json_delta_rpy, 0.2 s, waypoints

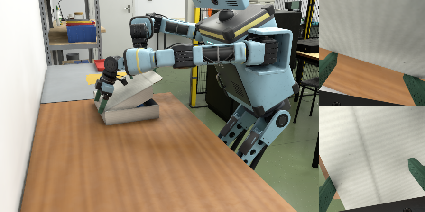R 499 -88 174, -8 -1 -100, 100 5 -8, 110. L 729 -8 67, 37 -14 -92, -3 99 -16, 105. Base. Camera 835 1349 561, -26 -90 -35, -96 28 0

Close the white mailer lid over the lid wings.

{"right": {"position": {"x": 5.6, "y": 3.2, "z": -6.7}, "rotation": {"roll": 0.1, "pitch": -3.0, "yaw": -0.7}, "grip": 0.98}, "left": {"position": {"x": -0.5, "y": -1.7, "z": -2.6}, "rotation": {"roll": -0.5, "pitch": 0.1, "yaw": 0.5}}, "base": {"forward": 0.2, "left": 0.2, "turn_left": 0.0}}
